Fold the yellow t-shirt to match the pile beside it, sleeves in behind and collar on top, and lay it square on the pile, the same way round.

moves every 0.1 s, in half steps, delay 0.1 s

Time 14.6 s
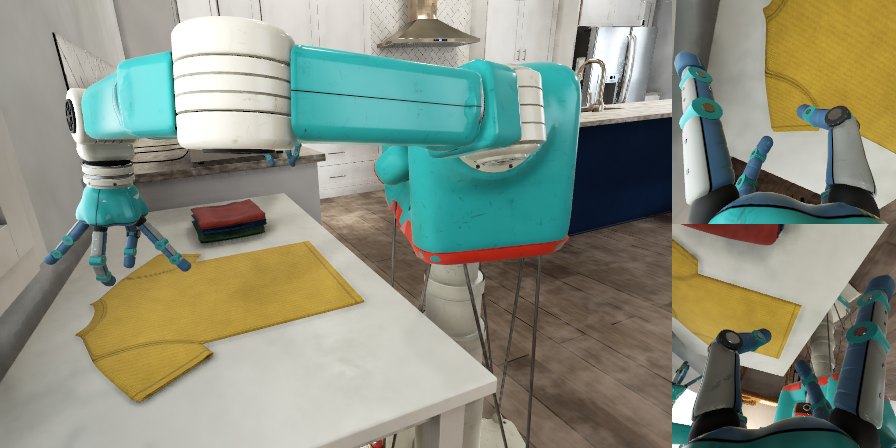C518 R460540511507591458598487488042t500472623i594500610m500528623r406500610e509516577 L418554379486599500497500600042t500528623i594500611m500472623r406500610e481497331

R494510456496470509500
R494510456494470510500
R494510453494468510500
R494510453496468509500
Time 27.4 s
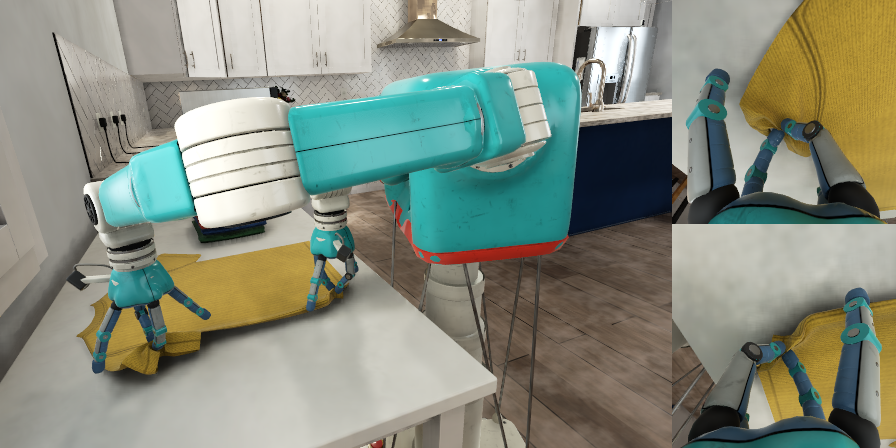C518 R495586415500600500416500554000t500493623i582500619m500506623r418500619e474530484 L427582375501600500430501571000t500505623i576500622m500491622r416500618e481511330

R500486509500522500500 L496470521500514500500
R499486510500522500500 L494470522500514500500
R499486510500522500500i497500501r503500501 L494470522500514500500
R499486510500522500500 L493470524500516500500
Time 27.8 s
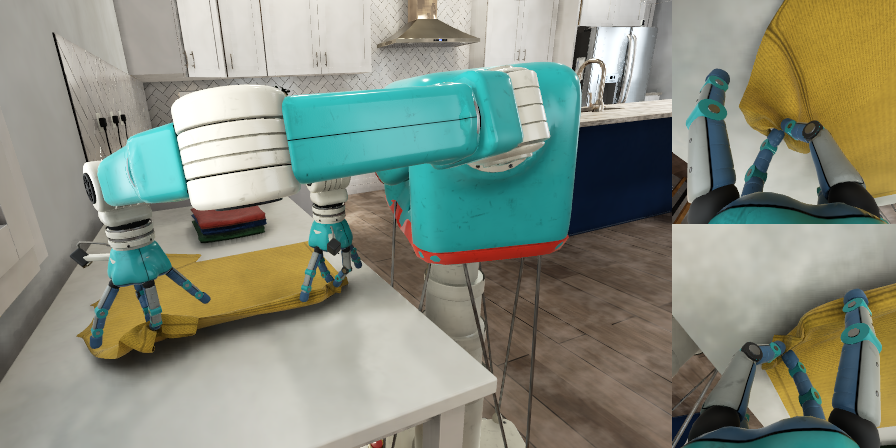C518 R494584417501600500426500567000t500493623i580500620m500506623r420500620e473530486 L425576379501600499437501578000t500505623i576500622m500491622r416500618e479508332

R497488511500524500500i498500501r502500501 L492472527500516500500
R498488513500524500500i497500501r503500501 L492474527500516500500
R498488513501522502500 L492476527500516500500
R498488513501520502500e500508512 L492476527500514500500
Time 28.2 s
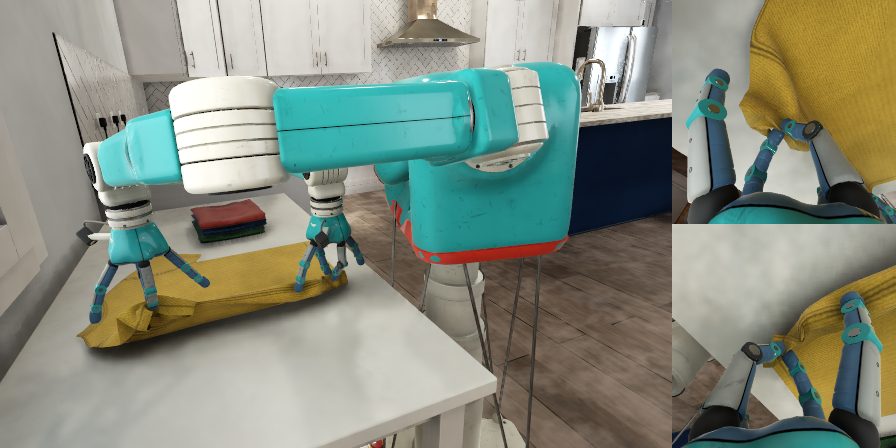C518 R494582420501600500439500579000t500493623i577500621m500506623r423500621e473530489 L423570385501600499447501585000t500505623i576500622m500492622r416500618e477506337

R498490513500520500500 L492478530500514500500
R498490513500520500500 L491480528501514502500
R498492513500520500500 L492482527501512502500
R500492512500518500500 L492484527501512502500m500539461
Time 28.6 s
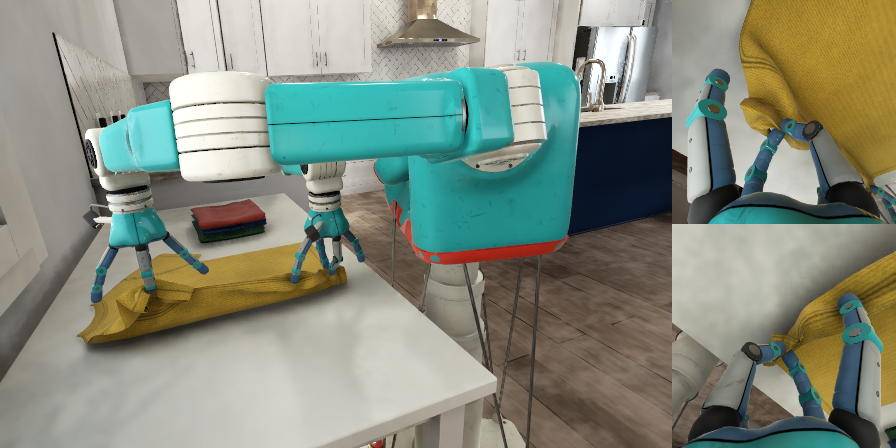C518 R493580422501600500451500587000t500493623i575500622m500506623r425500622e472531491 L421566391500600499456501590000t500505623i576500622m500492622r416500618e475505342

R498492513501516502500 L493488529501512502500
R497494511501516502500 L493490524501510502500
R498496508500514500500 L496492521501508502500
R499496507500510500500 L495492516501506502500
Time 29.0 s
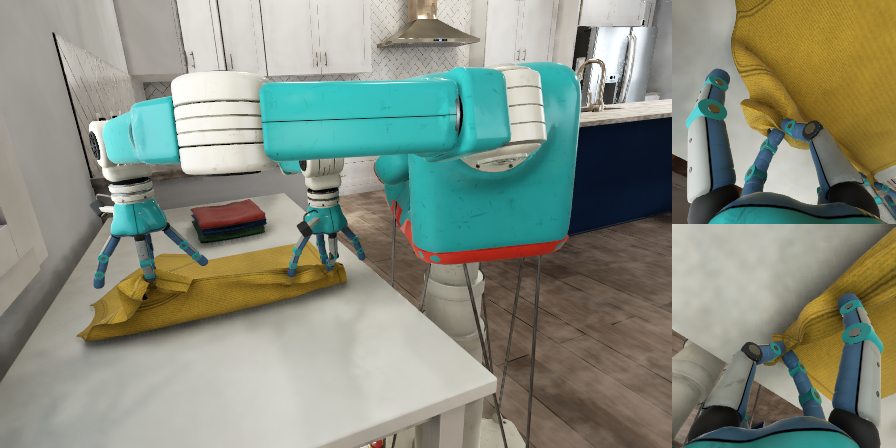C518 R492579425500600501463500593000t500493623i575500622m500506623r425500622e472531494 L419565397499600500464500593000t500505623i576500622m500492622r416500618e473504347

hold
hold
L502498499
hold
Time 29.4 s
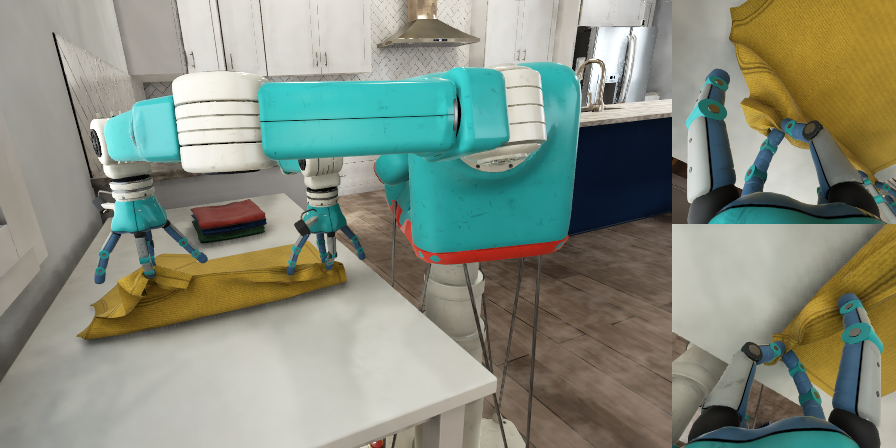C518 R492579425501600501466500594000t500493623i575500622m500506623r425500622e472531495 L418564399499600501466499594000t500505623i576500622m500492622r416500618e473504349

hold
hold
L503498498
hold
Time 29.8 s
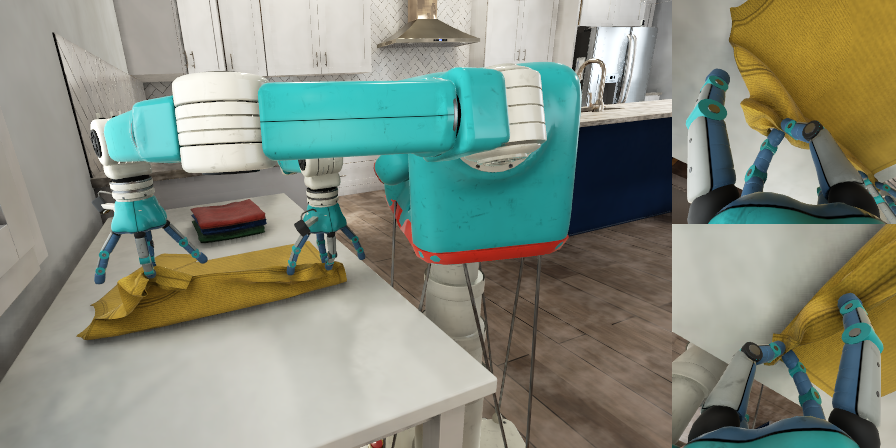C518 R492579425501600501466500594000t500493623i575500622m500506623r425500622e472531495 L418564399499600500465499594000t500505623i576500622m500492622r416500618e473504349

hold
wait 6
R503496501498502501500 L500496500
R502494503498506501500 L498492508501504502500
R503494505498510501500 L495490516501508502500
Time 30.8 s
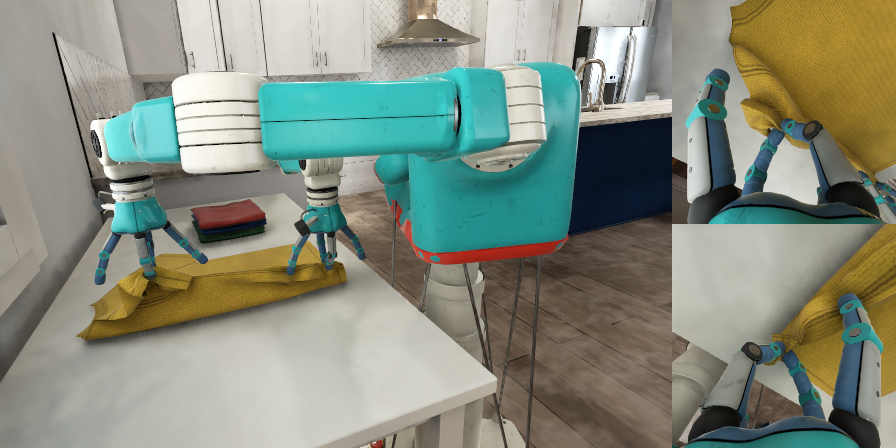C518 R492579425500600500466500594000t500493623i575500622m500506623r425500622e472532495 L418564398499600500465499594000t500505623i576500622m500492622r416500618e473504349

R501496506498512501500 L493494520499510503500
R499498507500514500500e496492509 L494500522499510503500
R499500510500516500500e493484508 L495504524502510503500
R499500510500518500500e494486510 L495506524502512503500
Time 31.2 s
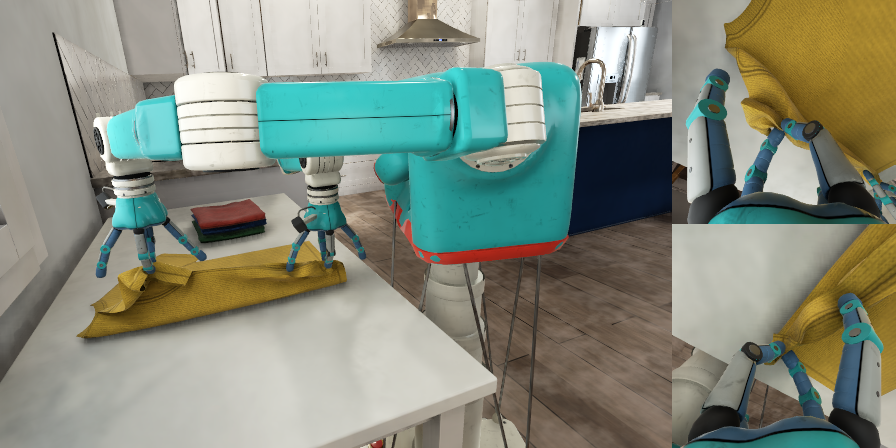C518 R491578427500600499474501597000t500493623i575500622m500506623r425500622e471531497 L417564402497600501472499596000t500505623i576500622m500492622r416500618e472504353

R499500510500520500500e497496511 L493510524501514502500
R499502510500522500500 L493512524499514503500
R499504510500522500500 L494514526499514503500
R499502510500522500500 L493514524502514503500
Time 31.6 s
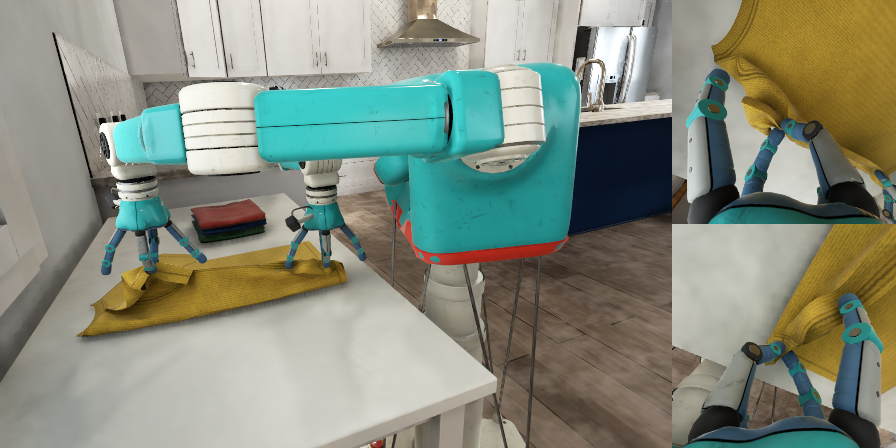C518 R491579429500600500489500599000t500493623i575500622m500506623r425500622e470530499 L415566408495600502481497598000t500505623i576500622m500492622r416500618e471506357

R500502509500522500500 L493516524502514503500
R499504507500522500500 L495516524500516504500
R499506507498522501500 L494518522499516503500
R500506509500522500500 L494520522499516503500
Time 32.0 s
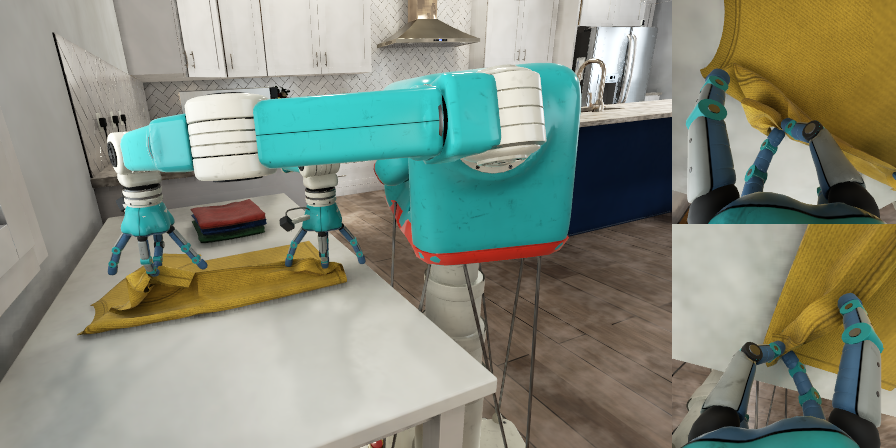C518 R490580431500600500506500600000t500493623i575500622m500506623r425500622e471531501 L413570413493600503492497600000t500505623i576500622m500492622r416500618e470509363

R500506509500522500500 L496520521500514504500
R498504508501522502500 L496520518500514504500
R498506505501522502500 L495522516500514504500
R500506504500522500500 L496522514499514503500
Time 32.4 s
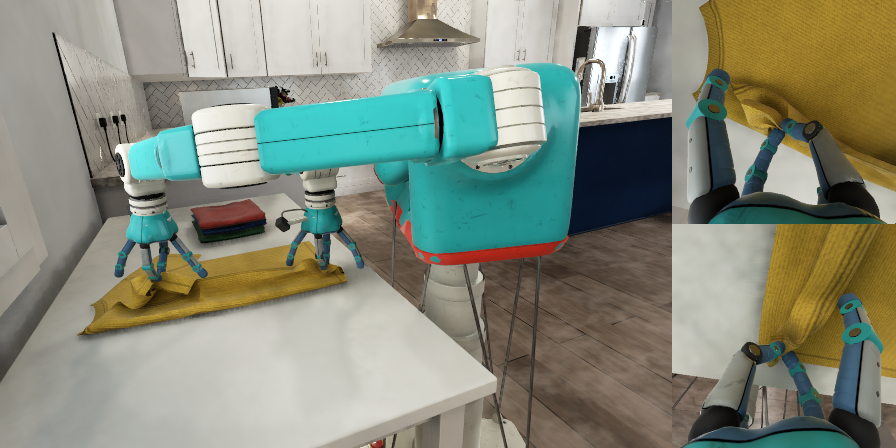C518 R490582432500600499520501598000t500493623i575500622m500506623r425500622e471533503 L412575417491600503502497600000t500505623i576500622m500492622r416500618e470512367

R500506504500520500500 L498522513501514502500
R500506504500518500500 L497520511501512502500
R500506504500516500500 L499520510499512503500
R502504503498516501500 L499520507499510503500
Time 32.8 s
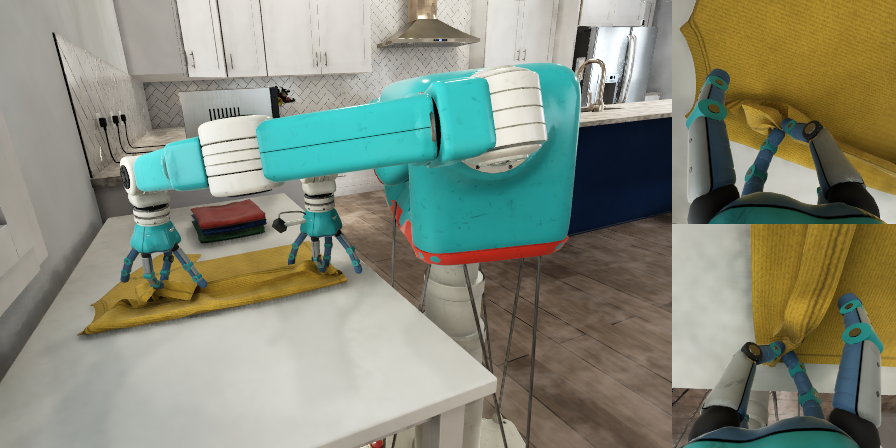C518 R489584434500600500537500593000t500493623i575500622m500506623r425500622e472535504 L411581420490599505514497599000t500505623i576500622m500492622r416500618e470515371

R501504502498514501500 L500518504499508503500
R503504501500510500500 L501514502499508503500
R503502501500506500500
hold
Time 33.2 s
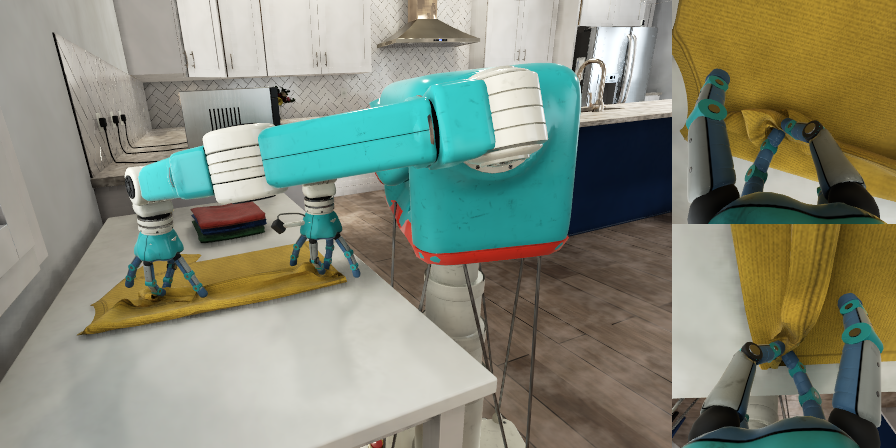C518 R489585434500600499545501589000t500493623i575500622m500506623r425500622e472537505 L410585422489599505520498598000t500505623i576500622m500492622r416500618e471518373

hold
hold
hold
R502496499 L503496496
L501496490
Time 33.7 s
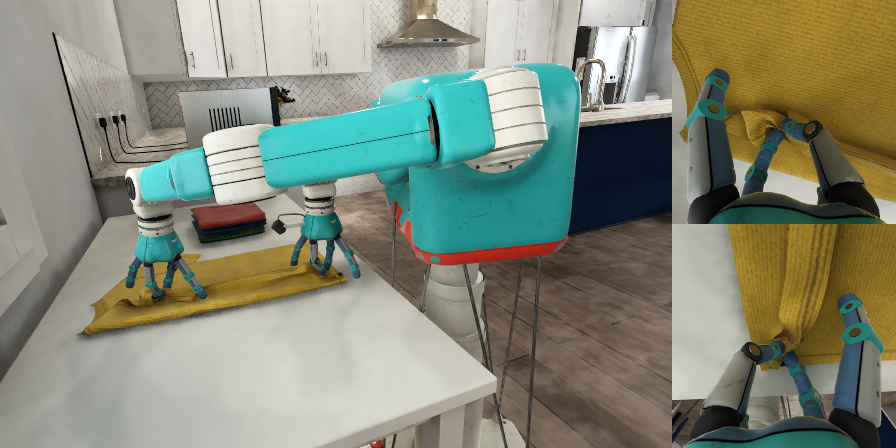C518 R489586434500600499547501588000t500493623i575500622m500506623r425500622e473537505 L410585422488599505521498598000t500505623i576500622m500492622r416500618e471518373

R503496496 L501496486
R503498496 L503496485
R503498496 L504496482
R503498496 L503496480
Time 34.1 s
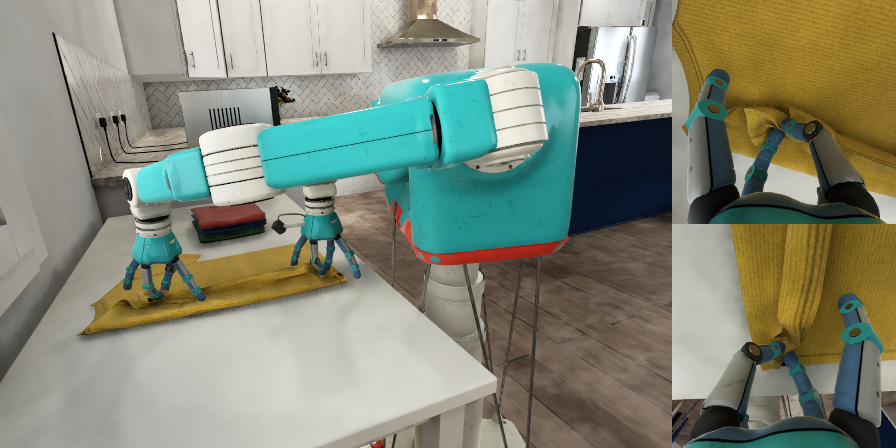C518 R489586434500600499547501588000t500493623i575500622m500506623r425500622e473537505 L410585418488599505521498598000t500505623i576500622m500492622r416500618e470517370

R503496496 L501496481
R503496496 L501496481
L503496485
R503498498 L502496487
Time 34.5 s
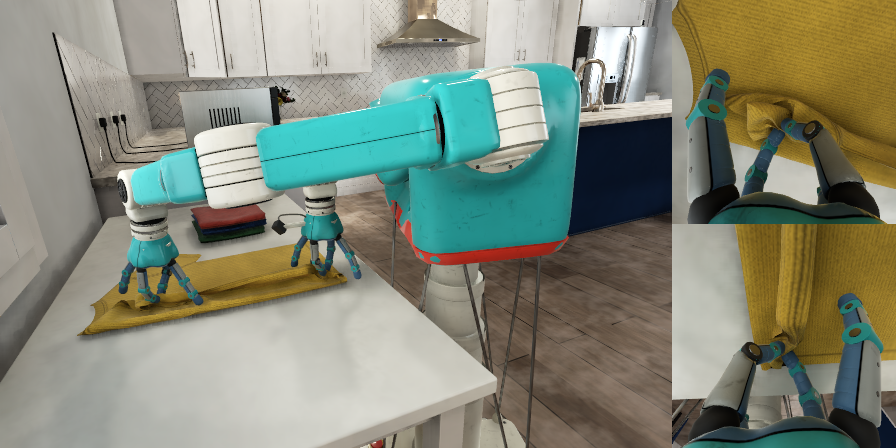C518 R490585433500600499547501588000t500493623i575500622m500506623r425500622e473537504 L410585415488599505521498598000t500505623i576500622m500492622r416500618e471517366

hold
L502496499
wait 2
R502494499503492501500 L500486500501494497500
R501490497503482501500 L499478498503488496500
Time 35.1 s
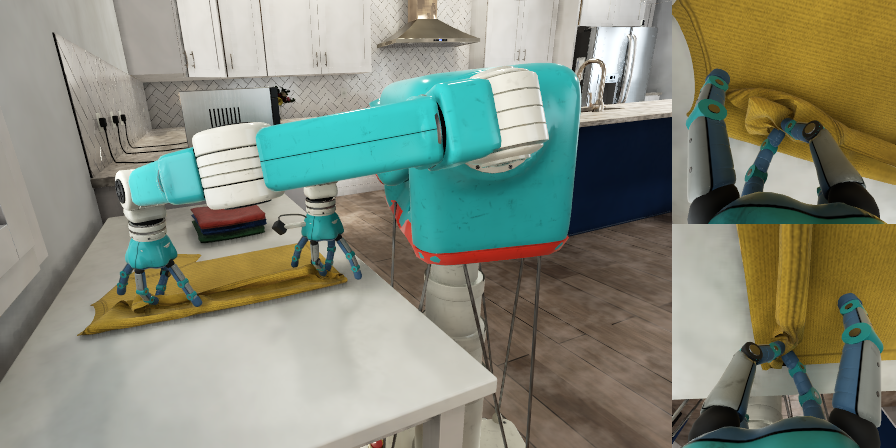C518 R490585433500600499547501588000t500493623i575500622m500506623r425500622e473537504 L410585413488599505521498598000t500505623i576500622m500492622r416500618e471517364

R501488497502480499500 L501476497501486497500
R503490498502482499500 L503476494499488498500
R503490496500482500500 L505474493501488497500
R504488495500480500500 L506474490501486497500
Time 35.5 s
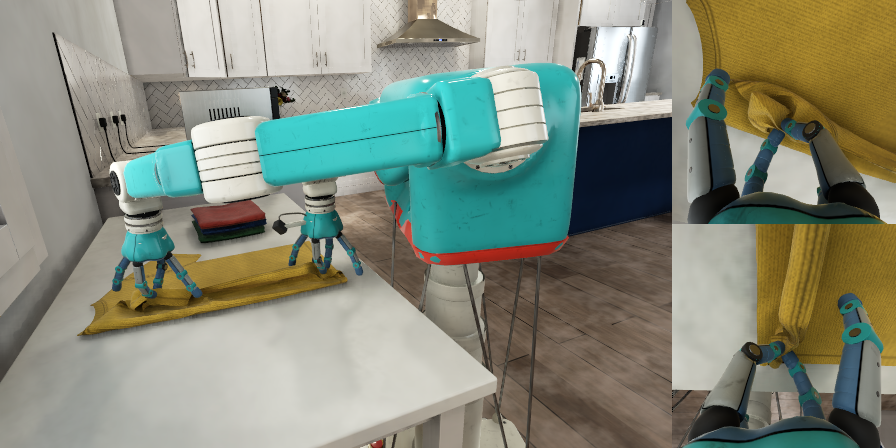C518 R490584432500600501535499594000t500493623i575500622m500506623r425500622e472535502 L410580413491599504512497599000t500505623i576500622m500492622r416500618e470515364

R503488494500478500500 L508476489501486497500
R503490494500478500500 L508476489501486497500
R503490494500478500500 L508476486498486497500
R503490494500476500500 L509474483498484497500
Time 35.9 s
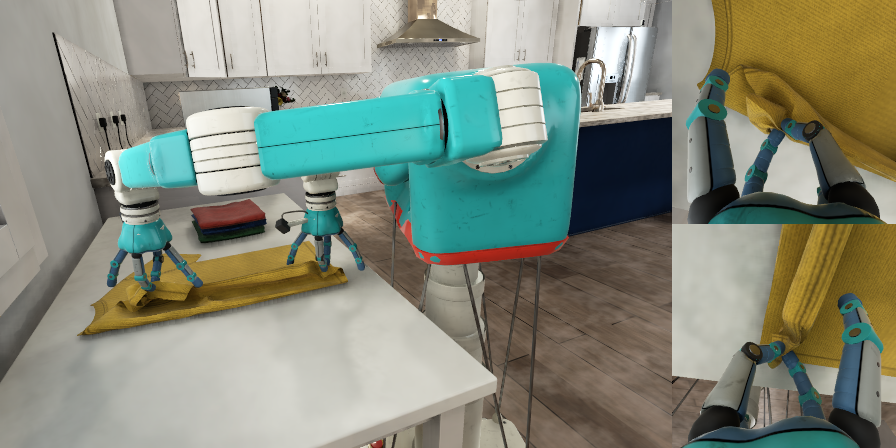C518 R490582431500600500519500598000t500493623i575500622m500506623r425500622e471533501 L411576410492600504501496600000t500505623i576500622m500492622r416500618e470512361

R504490491500476500500 L509476483501484497500
R504490491500474500500 L508476482501484497500
R504492491500474500500 L510478481500482496500
R504492491500474500500 L512478480500482496500
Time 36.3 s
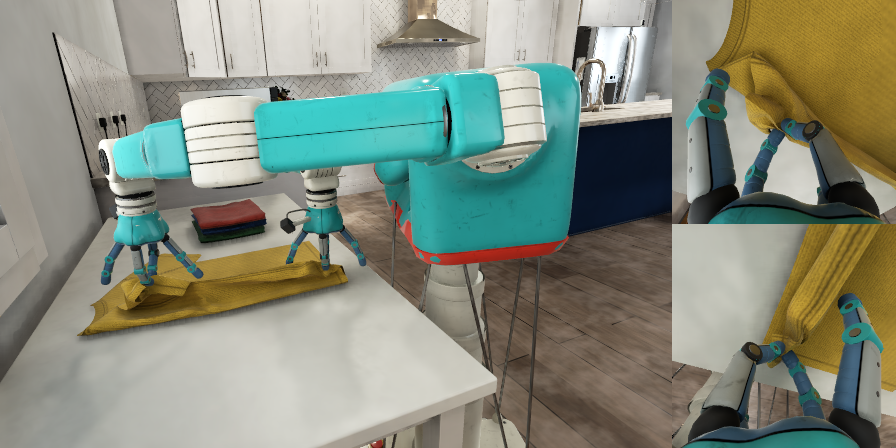C518 R491580429500600500500500600000t500493623i575500622m500506623r425500622e471530499 L413571406494600503489496599000t500505623i576500622m500492622r416500618e471509357

R505492488500474500500 L512480477498482497500
R507492487500474500500 L511482475498482497500
R507494487500474500500 L512486477499482498500
R505496488502474499500 L513488474499484498500
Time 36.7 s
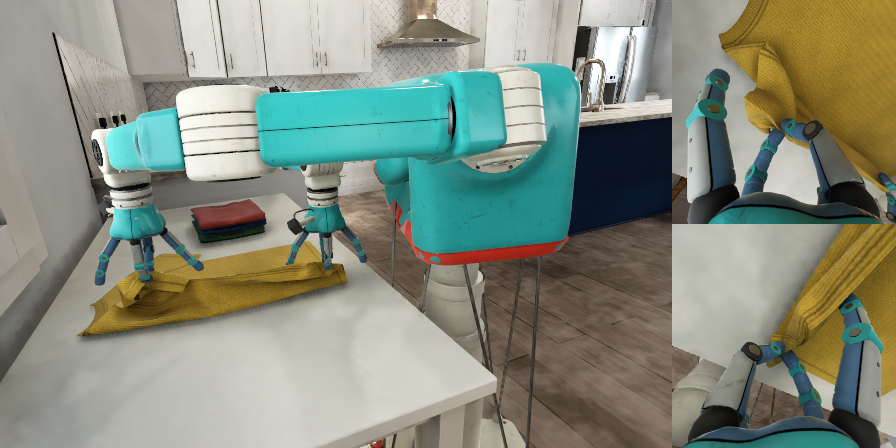C518 R491579427500600500481500598000t500493623i575500622m500506623r425500622e470528496 L415567401497600502475498597000t500505623i576500622m500492622r416500618e472506353

R507496487502476499500 L514492472500484496500
R506498485500476500500 L515498469500484496500
R506502485500476500500 L515504469499484498500
R506504485500478500500 L514508467499484498500
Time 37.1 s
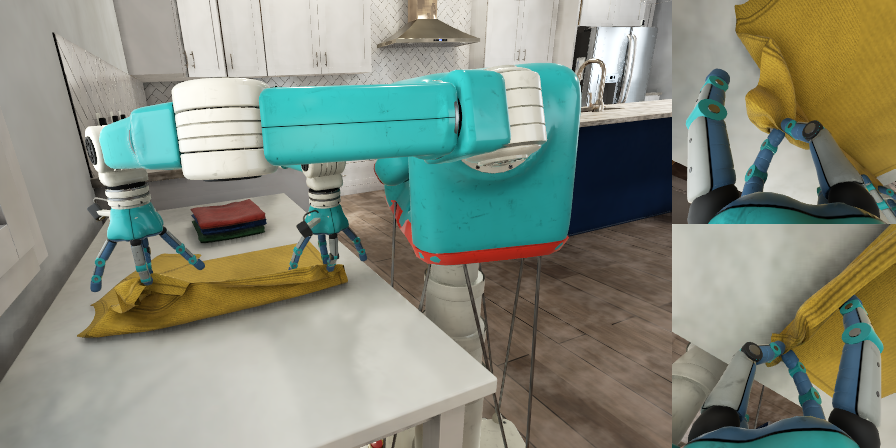C518 R492579424500600501462499593000t500493623i575500622m500506623r425500622e471527493 L418566395499600501464499593000t500505623i576500622m500492622r416500618e473505347

R506504485500478500500 L513510470499486498500
R507504487500480500500 L511510475499486498500
R506504490500482500500 L511510478499488498500
R504502491500484500500 L511512478500490500500
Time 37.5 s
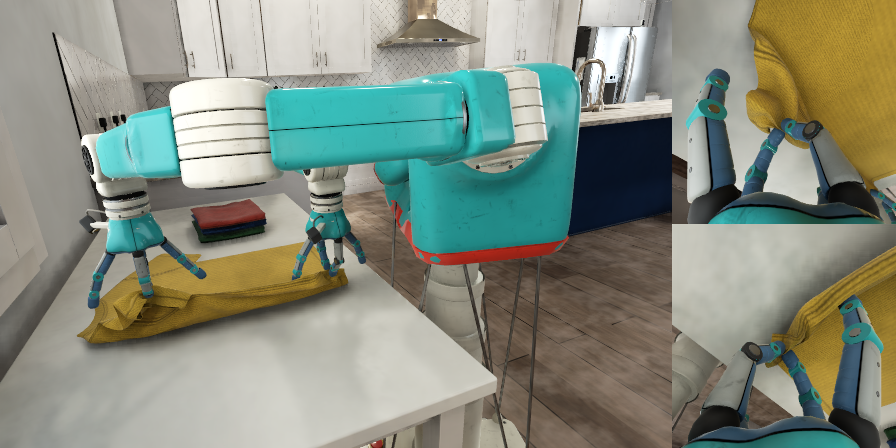C518 R493580421500600501448499585000t500493623i575500622m500506623r425500622e471526490 L420569389500600500453500588000t500505623i576500622m500492622r416500618e475506341

R504502491500484500500 L508510482500490500500
R505502493500486500500 L508508486500490500500
hold
hold
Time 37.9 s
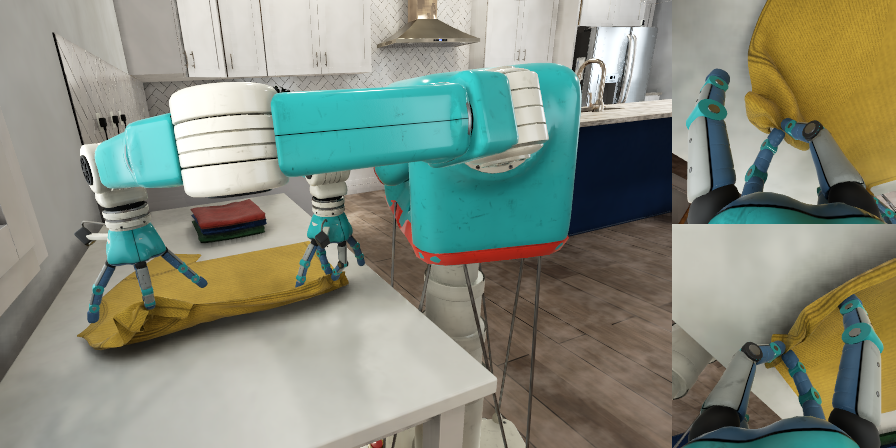C518 R494581419500600501439499579000t500493623i575500622m500506623r425500622e472526488 L422572386501600500448500585000t500505623i576500622m500492622r416500618e476507338

R500498500
hold
hold
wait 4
R502496503497504499500 L498494505498504501500
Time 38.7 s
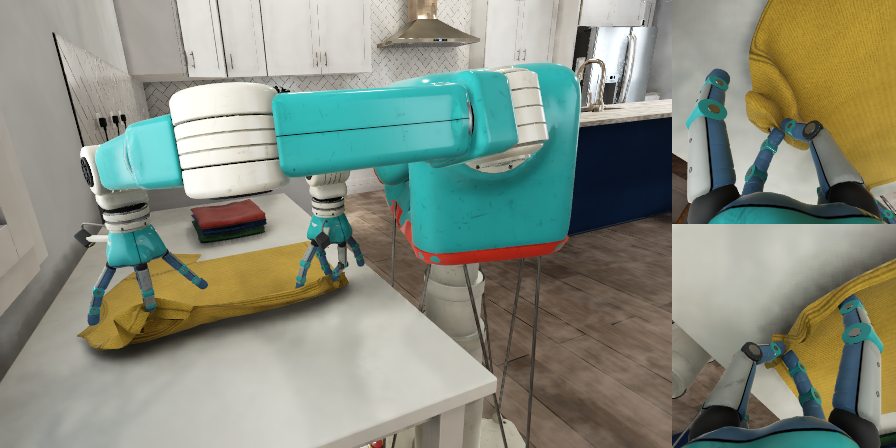C518 R494582419500600501438499578000t500493623i575500622m500506623r425500622e472526488 L422572385501600500446500584000t500505623i576500622m500492622r416500618e477507337

R499494507497510499500 L497492511498506501500
R498492508500514500500e500508509 L495488516498508501500
R499492507500514500500 L494484517501510502500
R500492509500516500500 L493484520501512502500
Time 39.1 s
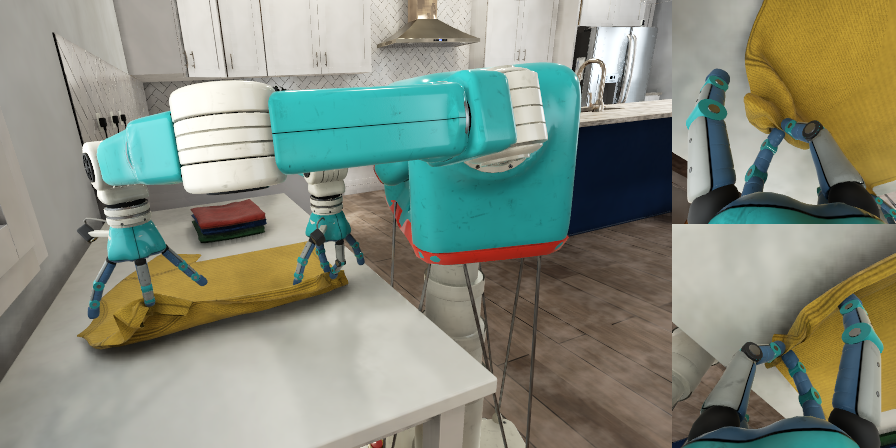C518 R493581420500600500444500583000t500493623i575500622m500506623r425500622e472527489 L421571387500600499451501587000t500505623i576500622m500492622r416500618e476507340

R500492512500518500500 L493484524500512500500
R498490513500520500500 L491484528500512500500
R496492514501520502500 L491486528501514502500
R497492515501522502500 L489486529502516503500
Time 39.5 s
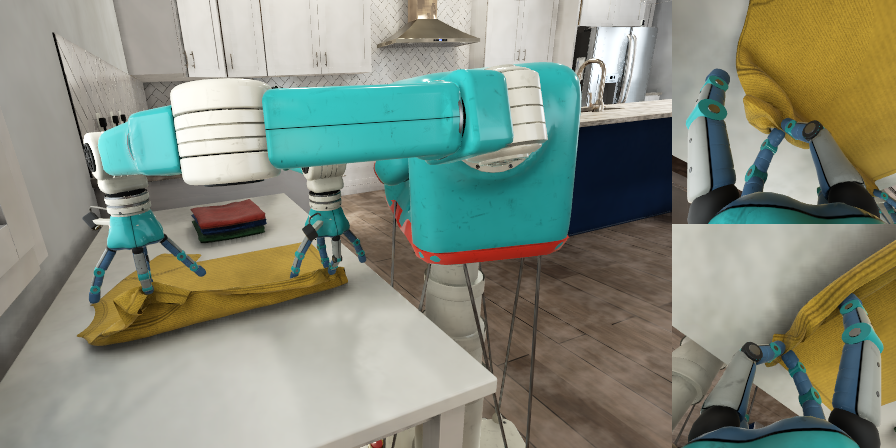C518 R493580423500600500456500590000t500493623i575500622m500506623r425500622e471527492 L419568393500600500459500591000t500505623i576500622m500492622r416500618e474506344

R497494515500522500500 L488490532500516504500
R497496515500524500500 L490496531500516504500
R498498513500524500500 L492502527502516503500
R499500510500524500500 L492506523502516503500
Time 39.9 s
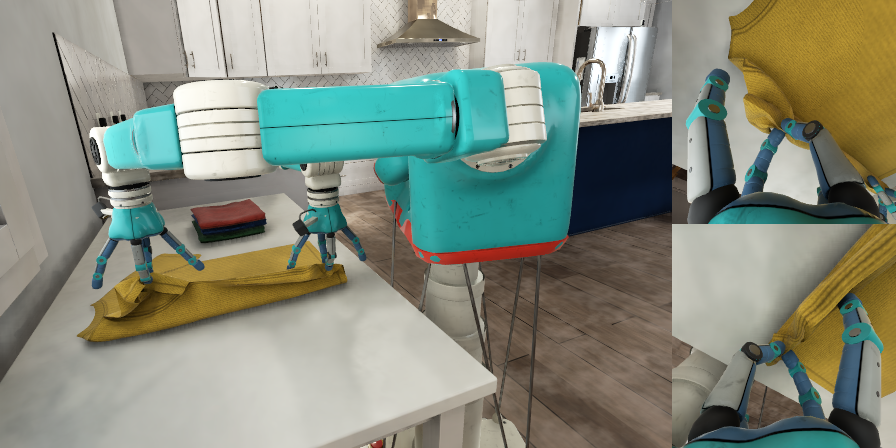C518 R492579426500600500473500596000t500493623i575500622m500506623r425500622e471528495 L416567399497600501471498596000t500505623i576500622m500492622r416500618e472506350

R498502513500526500500 L490510524499516503500
R498502513500526500500 L491512525499516503500
R498502513498524501500 L492512523500516504500
R500504509499524503500 L494514517502518503500
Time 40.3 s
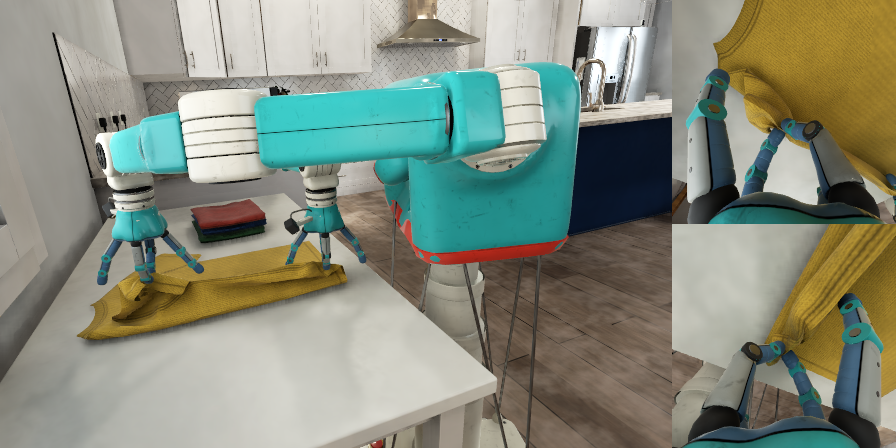C518 R491580428501600500491500600000t500493623i575500622m500506623r425500622e471529498 L414570405495600501482498598000t500505623i576500622m500492622r416500618e471508356

R500504509501526502500 L495516519502518503500
R499504510500526500500 L493516520500516504500
R498504508500524500500 L494516517499516503500
R499506507500524500500 L494516515499516503500
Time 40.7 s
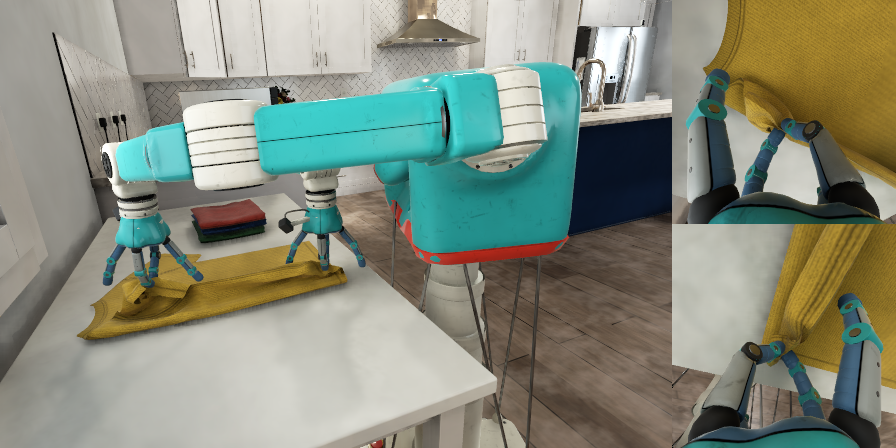C518 R490581430500600500510500599000t500493623i575500622m500506623r425500622e471531500 L412574409493600503495497600000t500505623i576500622m500492622r416500618e471510359

R499506507500522500500e505518509 L496518514500516504500
R499506507500522500500 L495518512500514504500
R501504506500522500500 L495518512499514503500
R500504504500520500500 L497518511499514503500
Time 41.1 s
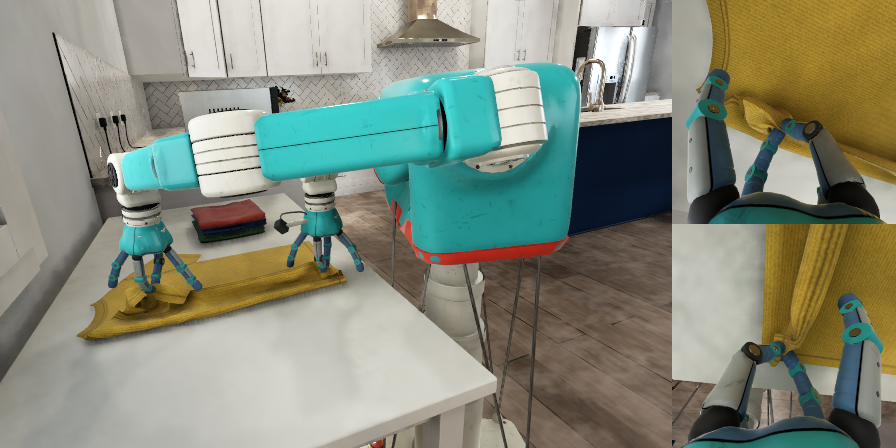C518 R490583432500600500527500596000t500493623i575500622m500506623r425500622e472534502 L410578412491600504507497600000t500505623i576500622m500492622r416500618e470513363

R500506504501518502500 L498518508499514503500
R501506502501518502500 L498518505501512502500
R501504502498516501500 L498516505501510502500
R501504502500514500500 L499514503499508503500
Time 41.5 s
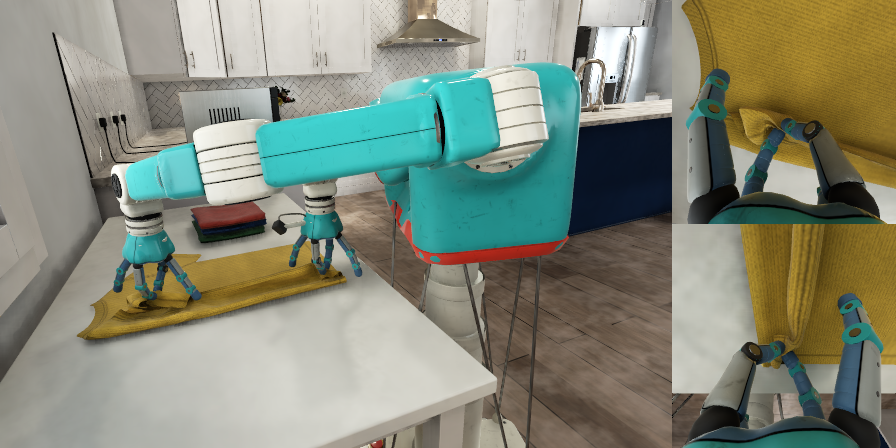C518 R489585433500600500539500592000t500493623i575500622m500506623r425500622e472536503 L410582413490599504516497599000t500505623i576500622m500492622r416500618e470516365

R501504502500512500500 L500512500499508503500
hold
L503500501
hold
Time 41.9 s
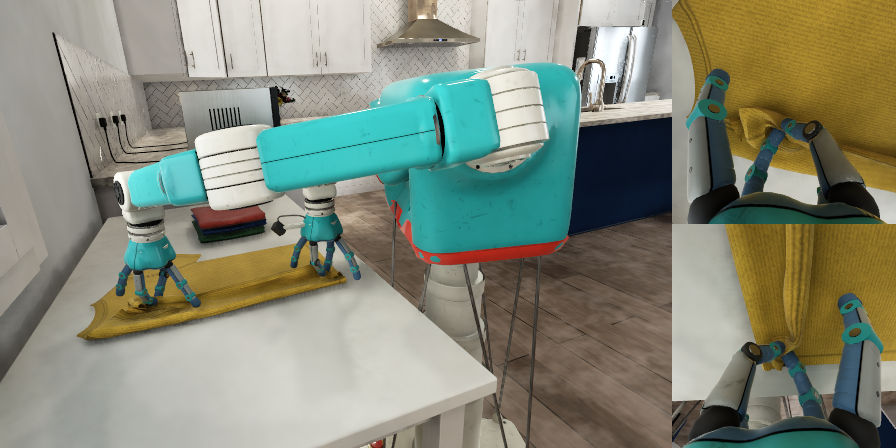C518 R489586433500600500547500588000t500493623i575500622m500505623r425500622e473537504 L409585414489599505521498598000t500505623i576500622m500493622r416500618e471517366

hold
Rt500529474m500461459 Lt500470473m500537462
Rt500520484i506500498m500471474r494500498 L500496500t500480483i505500498m500528476r496500497
Rt500498496i514500492m500498494r486500492 Lt500503496i512500494m500503495r493500495
Rt500482500i518500488m500520500r485500491 Lt500520500i515500491m500482501r488500491
Rt500479501m500524501 Lt500523500m500477502
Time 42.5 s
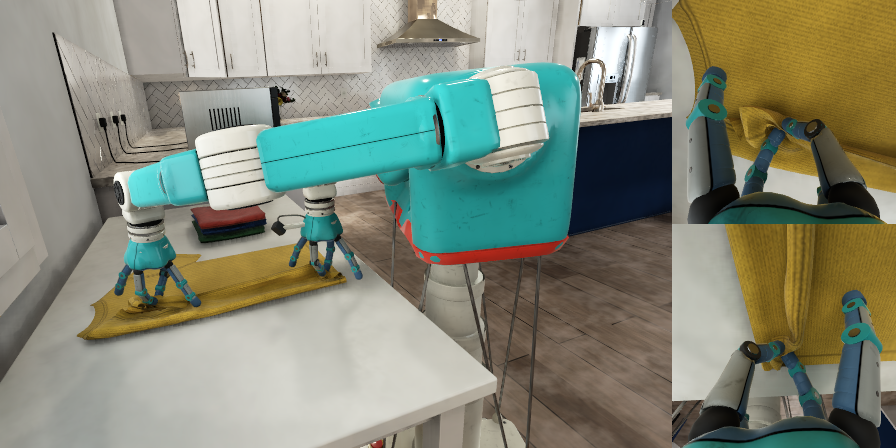C518 R489586433500600500546500589000t500492622i581500619m500505622r419500619e473537504 L409585414489599505521498598000t500507623i581500620m500493621r415500617e471517366

Rt500481502i509500493m500524503r490500492 Lt500520501m500478503
Rt500493501m500511502 Lt500508500i504500497m500489501r497500497
Rt500499500 Lt500501500m500497500r497500497
Ri501500499
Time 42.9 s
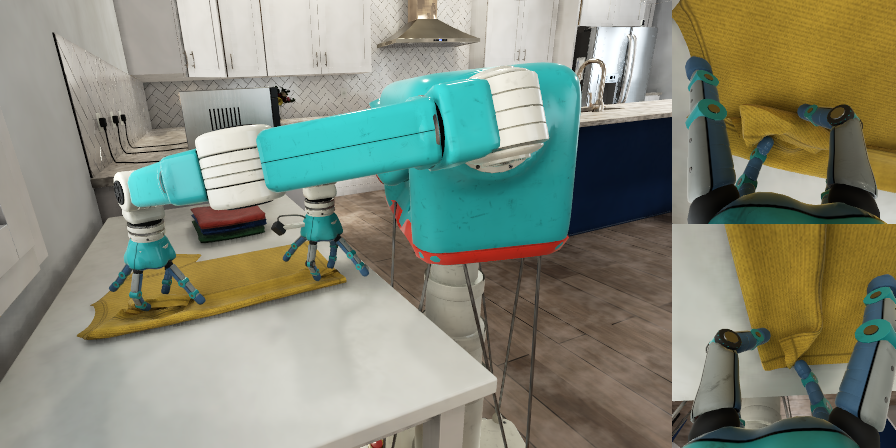C518 R489586433500600500547500589044t500471623i595500609m500528623r406500610e473537504 L409585414489599505521498598044t500530623i590500614m500472623r406500611e471517366

Rt500501500m500499500 Li503500497
R503498501 Li503500497
R504498503 L502498503i503500497
R504498507 L504498507i502500498
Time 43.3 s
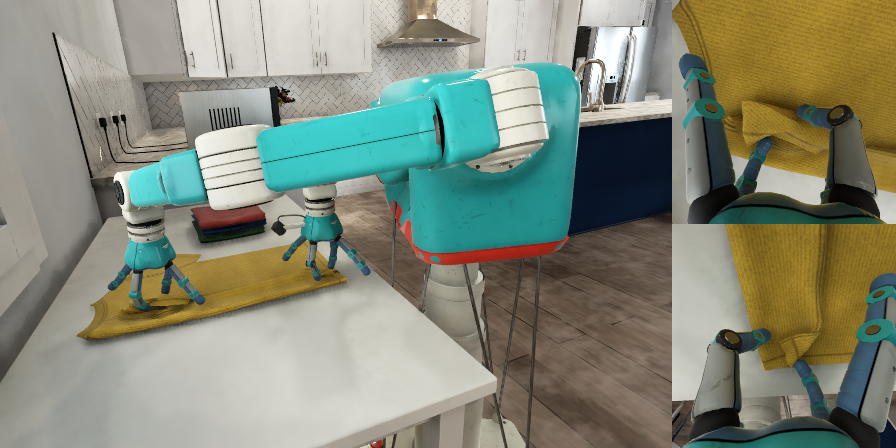C518 R489586433500600500546500589043t500472623i596500608m500528623r404500608e473537504 L409585414489599505521498598044t500529623i592500612m500472623r407500611e471517366

R503496510 L502496508
R504496507 L502496508i502500498
R504498507 L502496508
R504498507 L504498507
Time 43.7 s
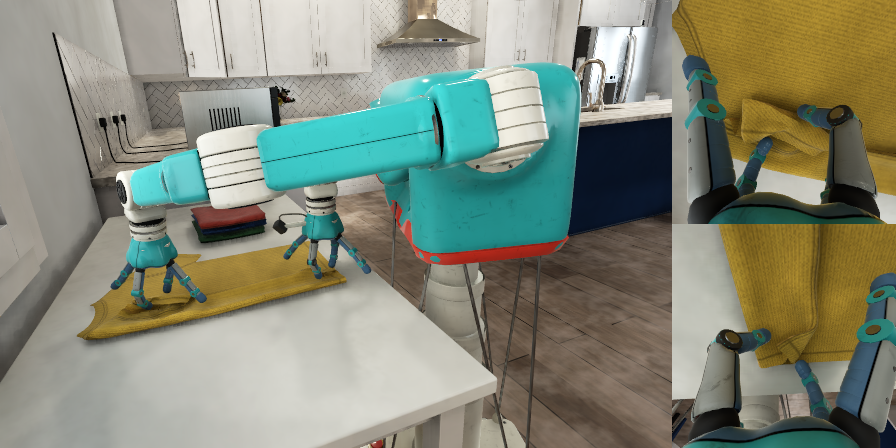C518 R490586434500600500547500588043t500472623i596500608m500528623r404500608e473537505 L410585416489599505521498598044t500529623i590500614m500472623r406500611e471518367

R505498509 L502498508
R505498509 L502498508
R504498507 L502496508
R504498507 L504496507
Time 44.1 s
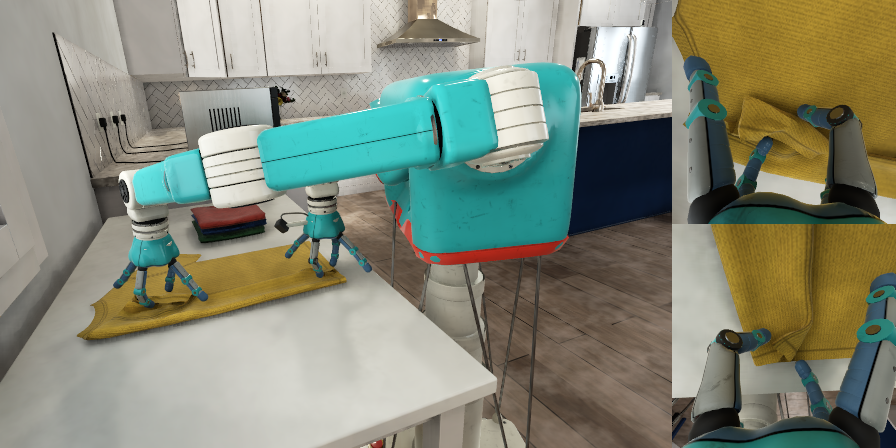C518 R490586436500600500547500588043t500472623i596500608m500528623r404500608e473538507 L410586417489599505521498598044t500529623i590500614m500472623r406500611e471518369

R504498507 L504496507
R504498507 L502496508
R504498507 L502496508
R504496507 L502496508
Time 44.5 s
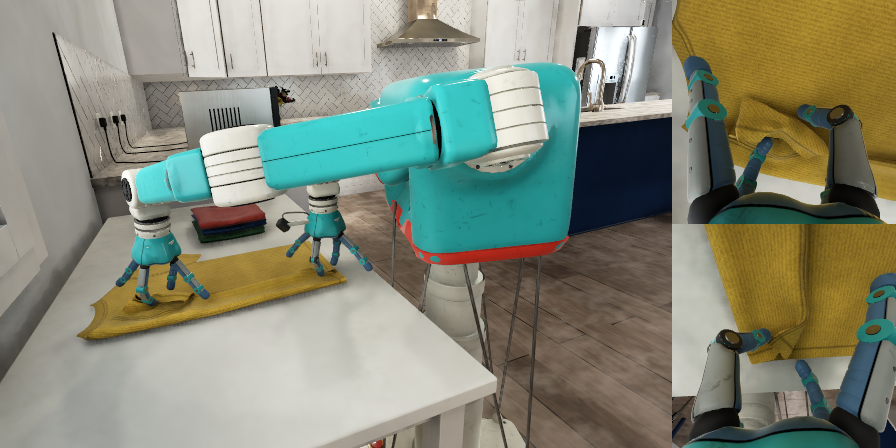C518 R491586438500600500547500589043t500472623i596500608m500528623r404500608e473538508 L410585419489599505521498598044t500529623i590500614m500472623r406500611e471518370

R503496505
hold
hold
hold
R502498503 L501498506
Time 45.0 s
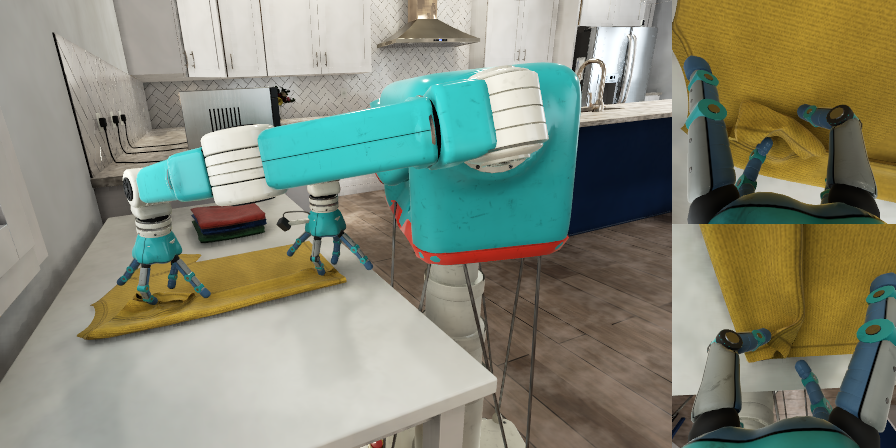C518 R491586439500600500547500589043t500472623i596500608m500528623r404500608e473538509 L410585420489599505521498598044t500529623i590500614m500472623r406500611e471518371

R505498509 L502498512
R507500512 L501496518
R505500513 L502496520
R506498515 L501498522
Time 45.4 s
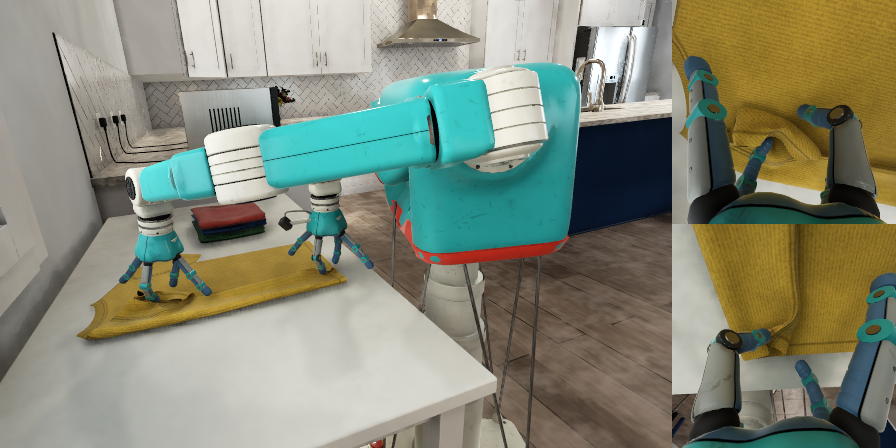C518 R492586441500600500547500589043t500472623i596500608m500528623r404500608e473538510 L410585423489599505521498598044t500529623i590500614m500472623r406500611e471518374

R509498516 L502498524
R507500517 L502496524
R508500518 L501496527
R508498518 L501498527
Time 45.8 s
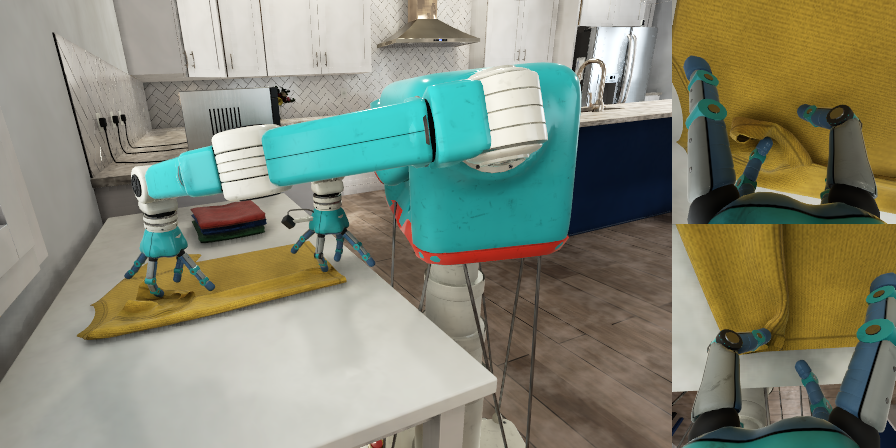C518 R493586444500600500547500588043t500472623i596500608m500528623r404500608e473538513 L410585428489599505521498598044t500529623i590500614m500472623r406500611e471518379

R508498518 L501498527
R507498517 L500496525
R508500514 L499496523
R508500514 L501498522
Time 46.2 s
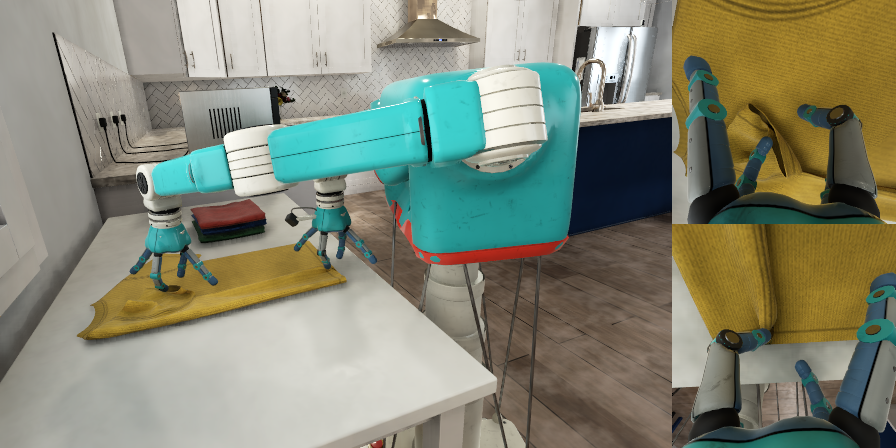C518 R494586448500600500547500589043t500472623i596500608m500528623r404500608e474539517 L410585433489599505521498598044t500529623i590500614m500472623r406500611e473519387

R506498515 L502498520
R505498513 L501498518
R505498509 L502496515
R505498504
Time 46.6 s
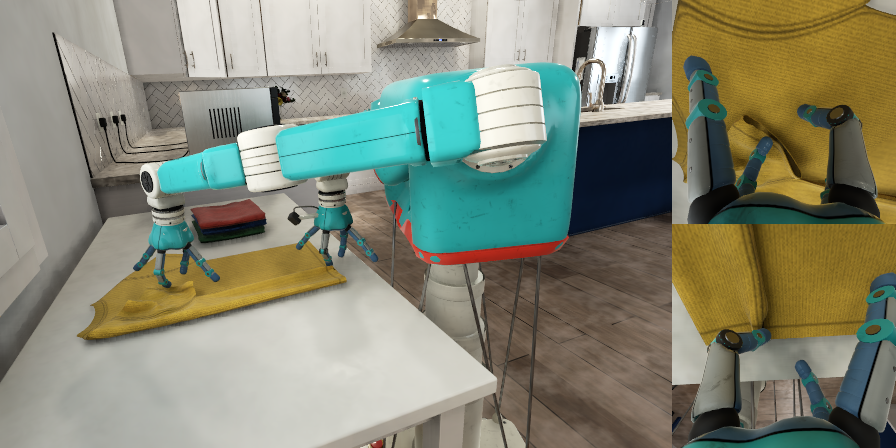C518 R495587451500600500547500589043t500472623i596500608m500528623r404500608e474539520 L409586437489599505521498598044t500529623i590500614m500472623r406500611e475520396

hold
hold
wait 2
R500490500 L503492501
R501484502 L503484501
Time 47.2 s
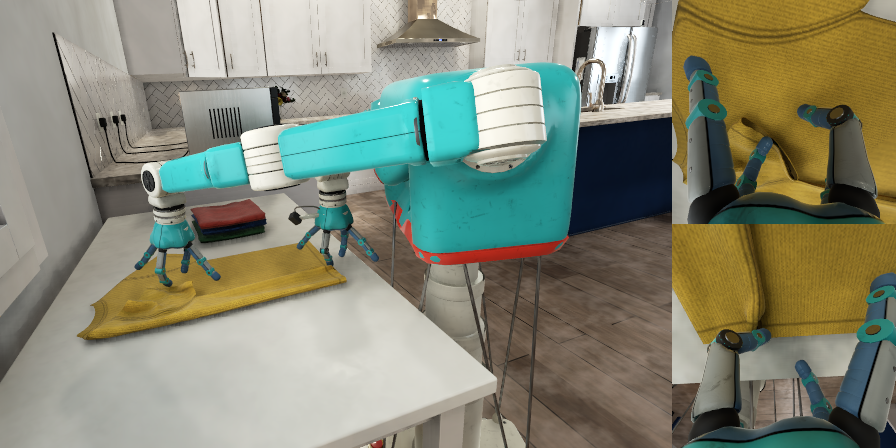C518 R495587451500600500547500588043t500472623i596500608m500528623r404500608e474539520 L410586438489599505521498598044t500529623i590500614m500472623r406500611e476520398

R503478501 L503480501
R502476499e491478496 L504478500
R502476499e488468495 L505478502
R501476502e489468497 L504478500
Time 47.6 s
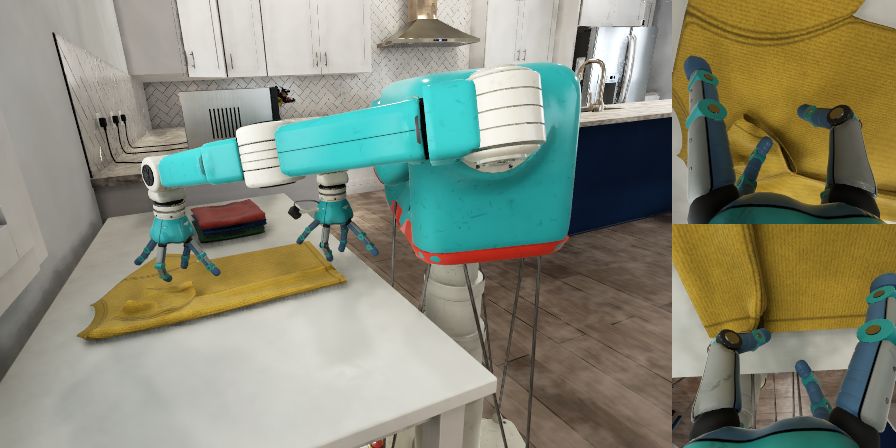C518 R495584451500600500547500588043t500472623i596500608m500528623r404500608e473536520 L410583438489599504521498598044t500529623i590500614m500472623r406500611e475518395

R503476501 L506478503
R502474499 L505476502
R502476499 L508474502
R500478500 L508476502
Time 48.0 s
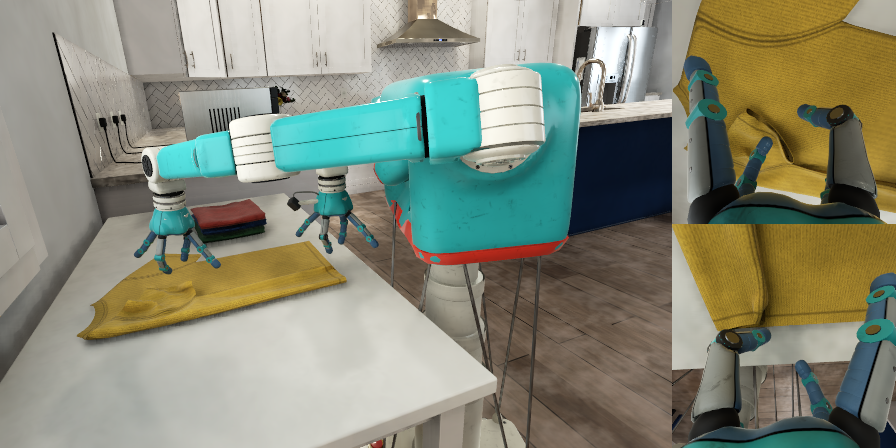C518 R495578451500600500546500589043t500472623i596500608m500528623r404500608e471531519 L411578439489599504521498598044t500529623i590500614m500472623r406500611e474515392

R497480504500502500500 L510478501
R491482509 L512478500
R481482515500504500500 L514476497499502498500
R473482522500508500500 L518476495498504497500
